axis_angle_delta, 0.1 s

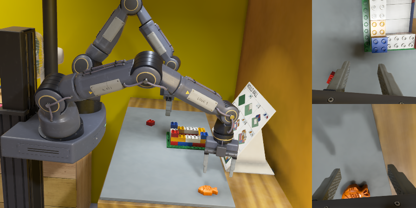R 641 -173 60, 0 0 -100, 99 -12 0, 81. L 438 236 123, 0 0 -100, -7 -100 0, 48. Base. Camera 475 -1299 666, -6 95 -32, 99 9 7

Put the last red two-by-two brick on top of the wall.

right position: 0.0 0.0 0.0
left position: -3.6 3.6 0.2; rotation: 0.00 0.01 -1.00 9.0
base: 0.0 0.0 0.0
